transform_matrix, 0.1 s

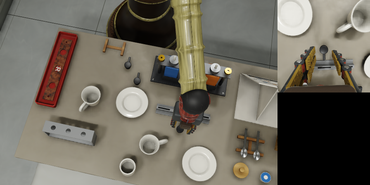R 629 546 70, 0 0 -100, 38 -93 0, 44. Camera 965 582 1221, -29 -19 -94, -57 82 0
matrix: 0.925 0.379 0.003 0.629 0.379 -0.925 0.002 0.546 0.004 -0.001 -1.000 0.070; gripper: 0.044

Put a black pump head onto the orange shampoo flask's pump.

matrix: 0.929 0.371 0.002 0.629 0.371 -0.929 0.001 0.546 0.002 0.000 -1.000 0.054
